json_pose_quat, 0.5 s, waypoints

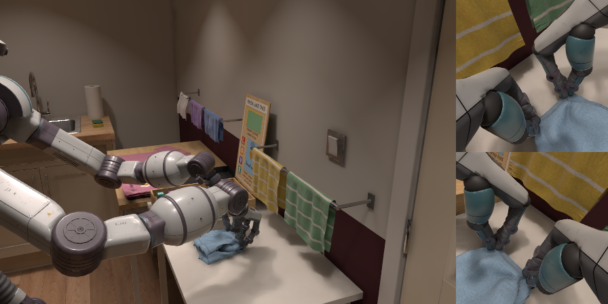R 886 -66 845, -15 14 -98, 84 54 -5, 0, tips 19 53 152, 31 60 154, 6 58 153. L 863 28 845, -6 -19 -98, -99 13 4, 0, tips 21 -49 153, 29 -61 154, 6 -60 155. Base. Camera 693 -1215 1543, 12 94 -31, 99 -13 -1
{"right": {"position": [0.886, -0.066, 0.845], "rotation": [0.098, -0.478, -0.873, -0.027], "gripper": 0.000, "thumb": [0.019, 0.053, 0.152], "index": [0.031, 0.060, 0.154], "middle": [0.006, 0.058, 0.153]}, "left": {"position": [0.863, 0.028, 0.845], "rotation": [0.086, 0.658, -0.747, 0.050], "gripper": 0.000, "thumb": [0.021, -0.049, 0.153], "index": [0.029, -0.061, 0.154], "middle": [0.006, -0.060, 0.155]}, "base": [0.000, 0.000, 0.000]}

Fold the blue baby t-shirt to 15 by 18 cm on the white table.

{"right": {"position": [0.881, -0.066, 0.854], "rotation": [0.099, -0.478, -0.873, -0.026], "thumb": [0.025, 0.079, 0.141], "index": [0.028, 0.041, 0.146], "middle": [0.007, 0.052, 0.150]}, "left": {"position": [0.859, 0.027, 0.855], "thumb": [0.025, -0.078, 0.141], "index": [0.029, -0.042, 0.145], "middle": [0.007, -0.051, 0.149]}}
